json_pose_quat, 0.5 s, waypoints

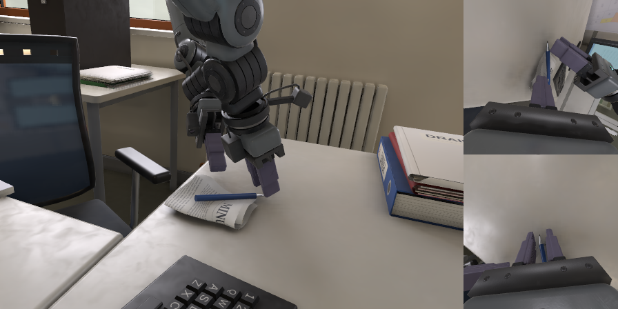R 578 -16 36, 27 31 -91, 60 -80 -10, 24. L 486 21 43, 36 -78 -51, 22 -47 86, 0. Base. Camera 599 -557 291, -14 92 -36, 98 18 7
{"right": {"position": [0.578, -0.016, 0.036], "rotation": [0.109, -0.931, -0.299, -0.180], "gripper": 0.024}, "left": {"position": [0.486, 0.021, 0.043], "rotation": [0.481, 0.850, 0.188, 0.107], "gripper": 0.000}, "base": [0.000, 0.000, 0.000]}

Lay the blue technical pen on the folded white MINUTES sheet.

{"right": {"position": [0.575, -0.013, 0.044], "rotation": [0.106, -0.941, -0.304, -0.106], "gripper": 0.058}}
